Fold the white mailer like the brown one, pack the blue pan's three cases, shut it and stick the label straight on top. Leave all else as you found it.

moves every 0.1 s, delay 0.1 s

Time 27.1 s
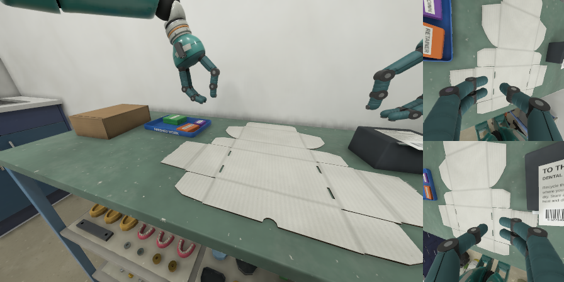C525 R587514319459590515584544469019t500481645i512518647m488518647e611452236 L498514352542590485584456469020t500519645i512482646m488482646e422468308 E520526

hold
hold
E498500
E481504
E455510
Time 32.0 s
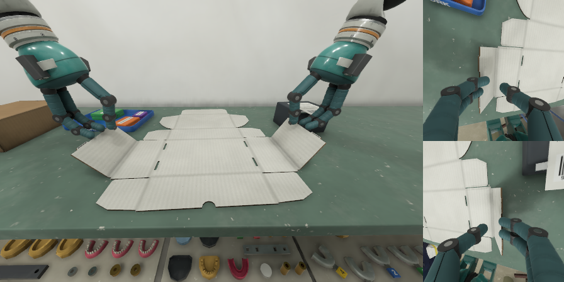C530 R549528324472596499596528507015t500481645i512513644m488513644e608448268 L445530318527596502596473505021t500519645i512484646m488479646e380469261 E500530

R497498499499500504500i500498500 L506498499499500496500m500513497
R513494500499500510500i500502502m500503502 L489495498500500490500m500508499
R515491501500500509500i500506502m500505502 L486491499501499490500m500497502
R508494500500500505500i500506502m500506502 L492495499m500492503
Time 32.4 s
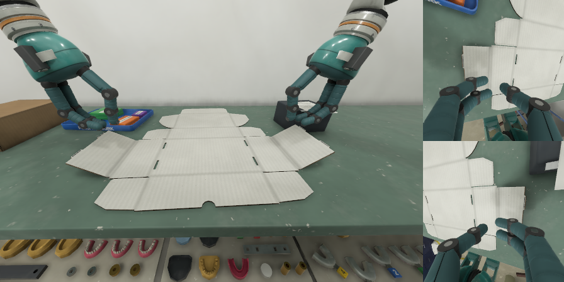C530 R551525324464593498593536507014t500481645i512512645m488513645e612448266 L444527317536593502593464505016t500519645i512483646m488491644e377469257 E500530

Ri500506502 L497499500500500498500
R501501501m500503501
hold
L500501500
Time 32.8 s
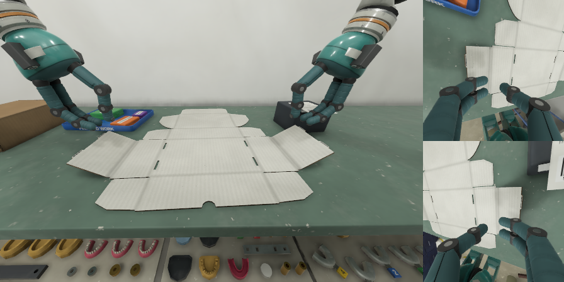C530 R551525324463593498593537507019t500481645i512518647m488517646e612449265 L444526317537593502593463505019t500519645i512482646m488483646e377469256 E500530

Lm500499500e500497500
hold
L500500500
hold
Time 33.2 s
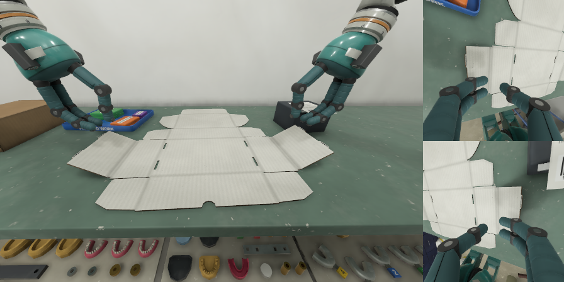C530 R551525324463593498593537507019t500481645i512518647m488517646e612449265 L444527317537593502593463505020t500519645i512482646m488482646e377468257 E500530

R499502503 L501502503
R494511517500500502500 L504511517500500498500
R489520532499500504500 L508520533500500496500
R486526539499501505500 L509526542500500495500
R486525540500501504500 L509525543500500495500
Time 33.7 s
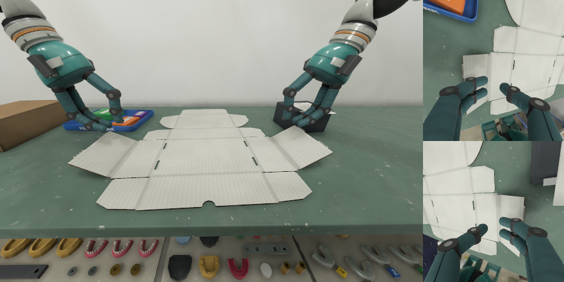C530 R548531333459591497591541506019t500481645i512518647m488517646e605457273 L446532327541591502591459505020t500519645i512482646m488482646e384474264 E500530

R486524539500500504500 L510524541501500496500
R486523536500500504500 L509523538501500496500
R492522523501501503500 L506521525
R497518509501501501500 L503518510
